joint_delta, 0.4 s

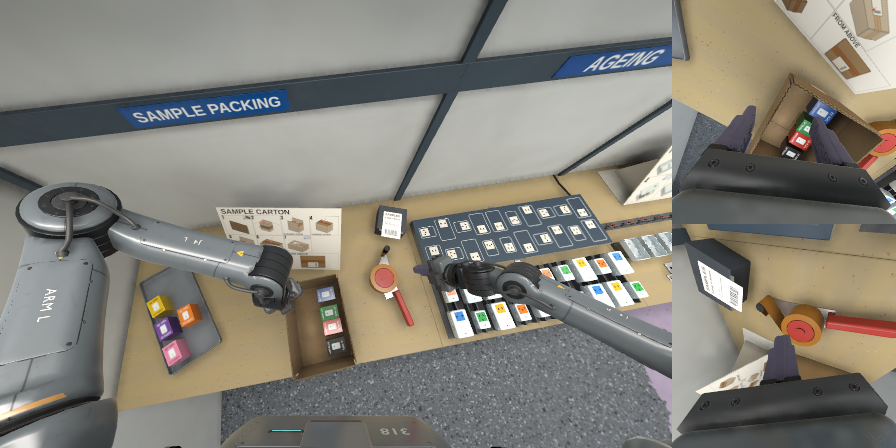R joints 37 75 -79 116 -28 -13 -6, 372 -277 983, 30 41 -86, -82 -34 -45, 0. L joints 85 28 -120 129 -71 -23 41, 275 149 1030, 1 7 -100, 52 -85 -5, 76. Torso joints 623. Base. Head 0 67. Camera 218 0 1732, 39 0 -92, 0 -100 0

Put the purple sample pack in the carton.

L532682449479508496530504 B500500500
